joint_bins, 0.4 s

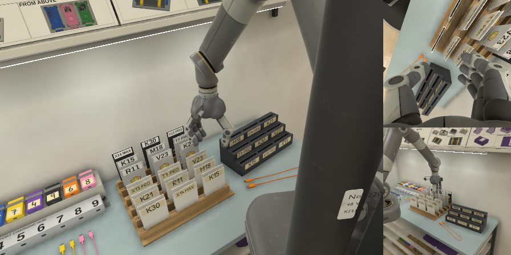R joints -21 23 5 113 -14 49 -45, 506 220 239, 2 4 -100, 53 85 4, 74, tips 0 -56 176, 30 41 178, 0 41 178, -30 41 178. Torso joints 824. Camera -204 263 735, 85 2 -53, -5 -99 -11

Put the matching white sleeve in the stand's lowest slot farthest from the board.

96 135 122 131 131 110 197 64 128 139 128 128 116 128 128 116 128 128 116 128 128
